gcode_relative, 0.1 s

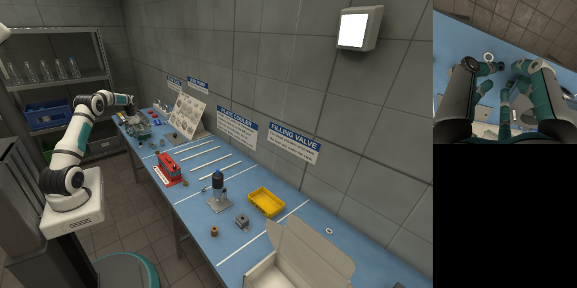R 388 606 92, 0 0 -100, 38 92 0, 45, tips 0 -30 146, 29 -9 147, 18 25 147, -18 25 147, -29 -9 146. Base. Camera 323 -829 786, 38 77 -51, 90 -44 0

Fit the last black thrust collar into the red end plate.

G91 G1 X0.8 Y-0.6 Z-13.2 A0.3 B0.2 C0.1 S45.2
